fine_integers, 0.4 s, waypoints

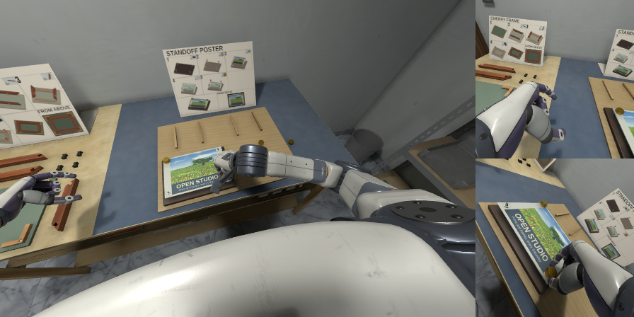R 395 -45 69, 0 -1 -100, 88 47 0, 10, tips 10 29 125, 20 62 126, 7 45 69, -10 42 62, -21 41 56. L 428 401 150, 28 -58 -77, -90 -44 0, 38, tips 11 -9 124, 21 -88 125, 5 -36 72, -9 -34 63, -20 -35 59. Base. Head -15 56. Camera 119 -18 584, 54 -14 -83, -26 -97 0
39484,-4534,6898,16182,26877,-100,991,979,2874,12457,2005,6222,12563,683,4509,6906,-987,4217,6217,-2128,4077,5600,42793,40088,14992,22524,-14043,8206,3765,1123,-926,12395,2129,-8799,12497,535,-3582,7203,-899,-3438,6302,-2026,-3507,5866,0,0,0,-2620,9788

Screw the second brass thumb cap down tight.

39427,-4530,6965,16192,26871,-106,1338,1569,2494,12423,1555,6696,12543,682,4504,6867,-993,4213,6183,-2094,4081,5598,42772,40101,15000,22525,-14043,8209,3721,1135,-930,12354,2174,-8747,12540,535,-3558,7236,-905,-3387,6381,-1969,-3523,5861,-1,15,0,-2626,9786
